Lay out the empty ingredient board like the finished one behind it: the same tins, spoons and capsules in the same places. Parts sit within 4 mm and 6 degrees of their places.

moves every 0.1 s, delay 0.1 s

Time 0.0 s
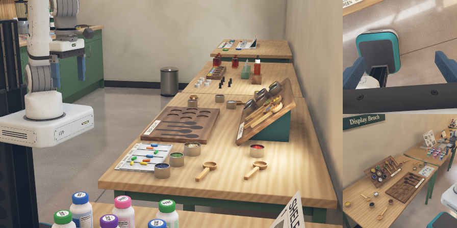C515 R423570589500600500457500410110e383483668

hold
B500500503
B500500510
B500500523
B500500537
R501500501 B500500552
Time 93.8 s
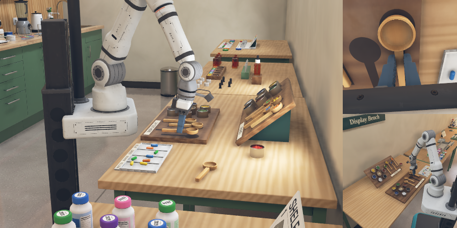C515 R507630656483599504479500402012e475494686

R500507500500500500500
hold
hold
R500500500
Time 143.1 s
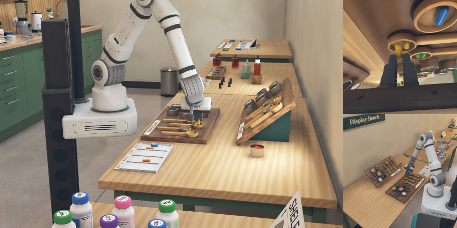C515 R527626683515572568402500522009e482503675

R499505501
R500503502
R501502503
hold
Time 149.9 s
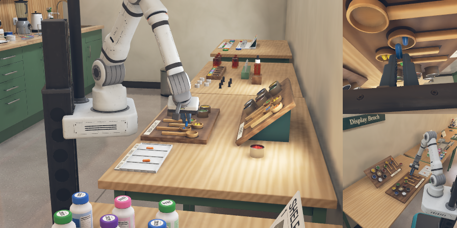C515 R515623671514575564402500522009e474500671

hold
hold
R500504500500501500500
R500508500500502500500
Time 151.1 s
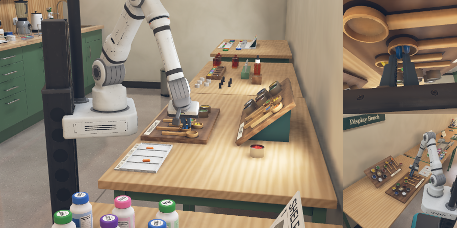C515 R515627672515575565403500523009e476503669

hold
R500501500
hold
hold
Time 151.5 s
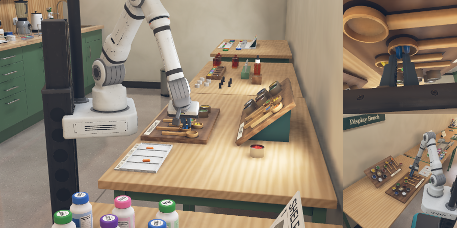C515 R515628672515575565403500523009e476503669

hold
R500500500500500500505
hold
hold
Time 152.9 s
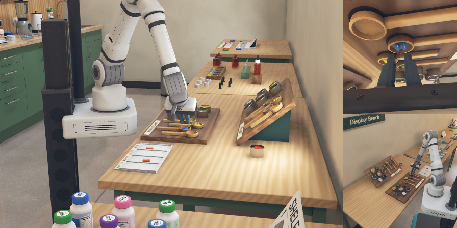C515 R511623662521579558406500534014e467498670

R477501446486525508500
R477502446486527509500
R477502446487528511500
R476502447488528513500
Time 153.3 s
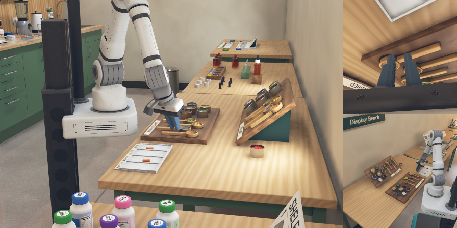C515 R501623639528591531426500567014e458495670

R475501447489528514500
R474501446490527515500
R473502447492527515500
R473505448494525514500
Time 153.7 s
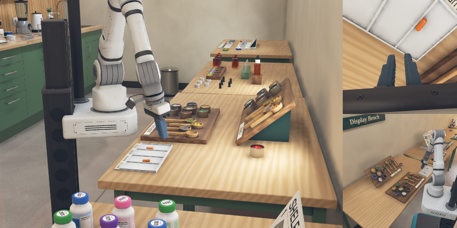C515 R492623619518598510454499589014e456495669

R475508452495521513500
R481512464497515510500
R488514477498509506500
R494510489
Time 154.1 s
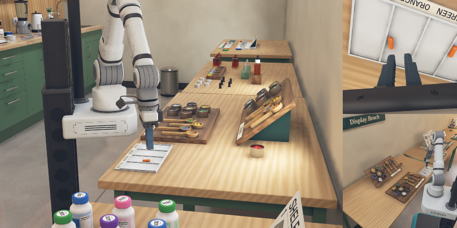C515 R481627598501600500485500599014e457502658

hold
hold
hold
R505507500500500500504
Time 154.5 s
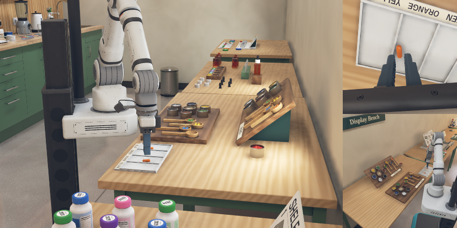C515 R480629596500600500487500599014e457503657

R509514501
R508516501
R504512500500501500500
R501507500
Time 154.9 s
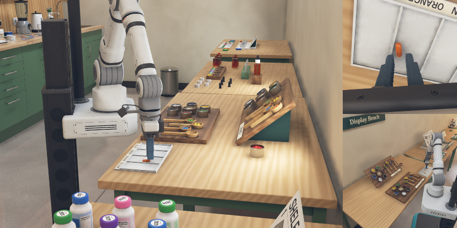C515 R483635597500600500487500599018e460506654

hold
hold
R500500500500500500491
hold
hold
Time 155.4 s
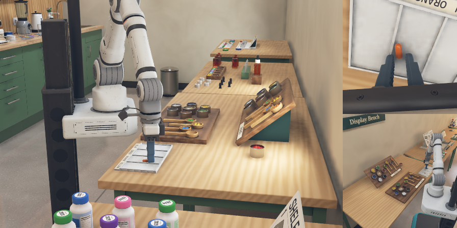C515 R483636597500600500488500599018e460507654

hold
R501498500
R501487501501498499500
R504475505501496498500
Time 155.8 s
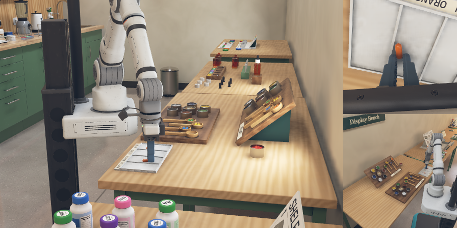C515 R483635597500600500488500599009e460506654

R513470518501488493500
R522472532503480488500
R527480540505475485500
R528489542507473484500
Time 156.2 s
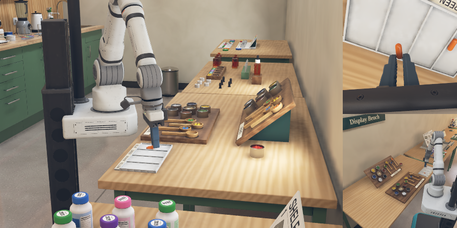C515 R488624604509600503471500596009e457499663

R528495542509473485500
R526498541511473486500
R525499541512473487500
R524499542513473488500
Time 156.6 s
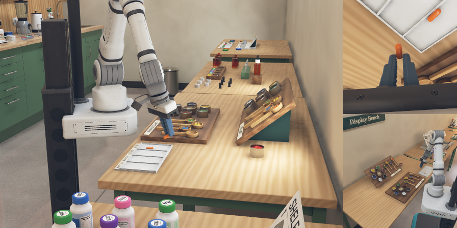C515 R500621622526594522436500577009e458497667

R524499544514473489500
R524499544515473490500
R524501545515475493500
R523504543514478495500
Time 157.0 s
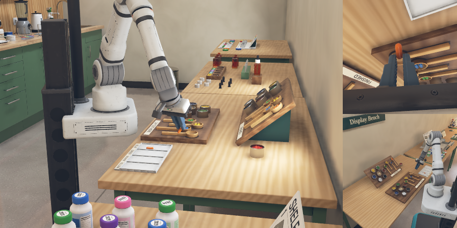C515 R511620643524581554409500541009e468502663

R517508533510484497500
R511510521506491498500
R505507510
hold
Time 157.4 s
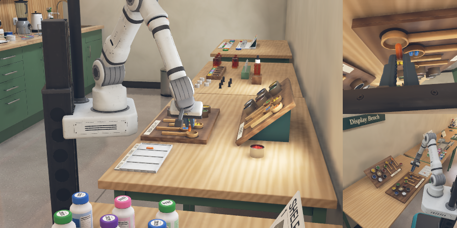C515 R518624656515572568402500521009e475507662

hold
hold
R500504499501500500500
R499507499
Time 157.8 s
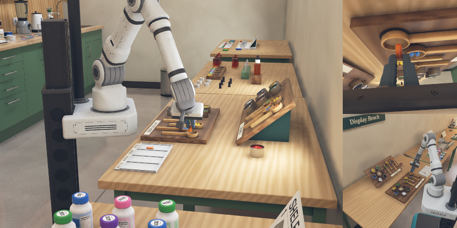C515 R518624656515572568402500522009e476508661

R499507499
R500506501
R500505502
R500503503
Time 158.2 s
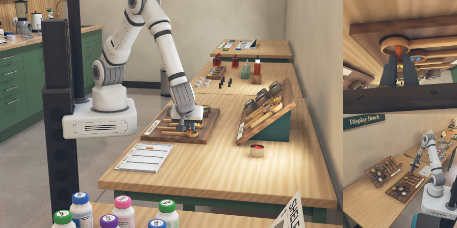C515 R518627656515571568402500522009e477509660

R500501502
hold
hold
R500500500500500500505
hold
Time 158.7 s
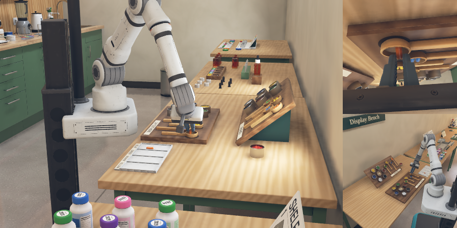C515 R518628656515571568402500522009e477509660

hold
hold
hold
hold
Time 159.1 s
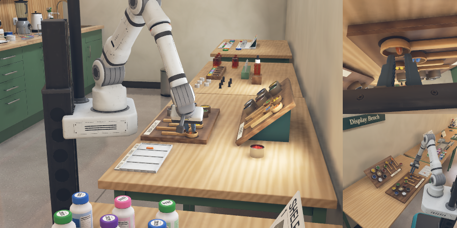C515 R518628656515571568402500522014e477509660

R497491497499502500500
R492484493498505500500
R485486487494513502500
R481494482490521504500
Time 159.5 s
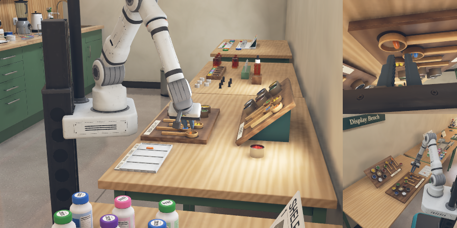C515 R514623653520575563405500531014e471504663

R480498481488525506500
R481500482488526507500
R482501482488526508500
R482501482489526509500
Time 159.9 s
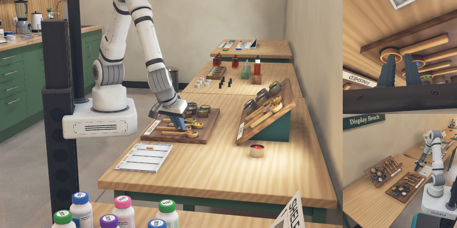C515 R507623646532585542421500561014e463498668

R482501483491526510500
R482502483492526511500
R481502484493526512500
R480501484494526512500
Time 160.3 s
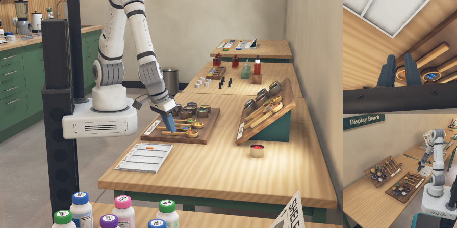C515 R498624638528595515455499589014e456491676

R478502484495526513500
R477503484496526514500
R476504484498526514500
R476506484499525514500
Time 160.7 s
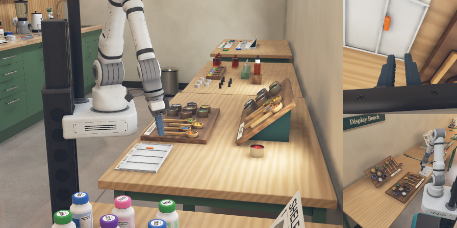C515 R488625631512599501492500600014e455491678

R479511487500520511500
R485514490500514507500
R491509495500507504500
hold
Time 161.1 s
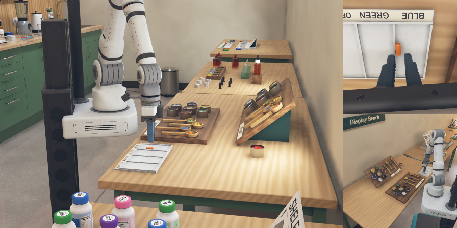C515 R482629626501600500513500599014e457493674

hold
hold
R505507499500499500504
R509514499
